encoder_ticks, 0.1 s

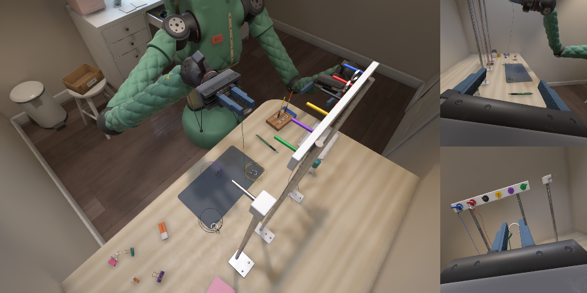R joints 59 61 -26 117 24 -51 -128, 823 -436 1226, 99 3 16, 4 -100 -7, 23. L joints 42 14 -16 107 -86 72 -46, 774 1 978, 7 -100 -7, -98 -5 -21, 110. Torso joints 455. Camera 1077 -687 1590, -45 32 -83, 58 81 0
2715,2744,1753,3383,2326,1467,587,23,2522,2212,1866,3260,1072,2867,1522,110,455

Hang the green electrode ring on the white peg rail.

2752,2730,1744,3313,2340,1573,543,0,2522,2213,1866,3260,1072,2867,1521,110,455
